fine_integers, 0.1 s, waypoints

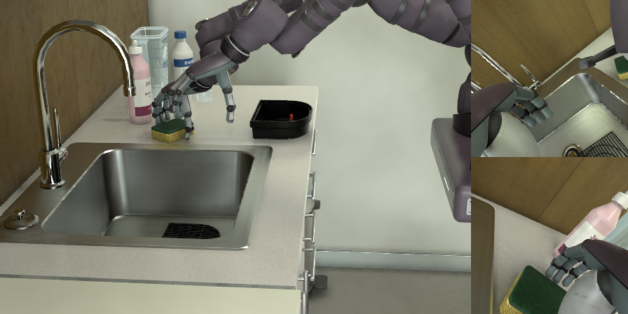R 826 -173 875, 19 -13 -97, 81 -54 23, 81, tips 15 -6 139, 21 90 141, 4 90 141, -13 91 136, -27 94 121. L 697 72 990, 11 -1 -99, -99 4 -11, 92, tips 15 12 140, 21 -95 141, 4 -95 141, -12 -96 136, -27 -98 121. Camera 413 1618 1486, 13 -93 -36, -99 -13 -3
82617,-17260,87486,25908,13805,1570,8068,1511,-556,13880,2099,9017,14075,400,9009,14091,-1260,9078,13584,-2738,9384,12089,69704,7170,99037,-21264,22116,-1227,9165,1501,1163,13964,2115,-9483,14058,389,-9521,14072,-1241,-9578,13570,-2735,-9775,12106

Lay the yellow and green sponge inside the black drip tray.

82628,-17239,87535,25880,13805,1594,8193,1501,-544,13877,2095,9064,14052,402,9025,14094,-1255,9132,13555,-2732,9366,12020,69440,7243,99206,-21295,22127,-1165,9195,1512,1245,13970,2116,-9561,14064,394,-9504,14071,-1236,-9664,13565,-2729,-9720,12103
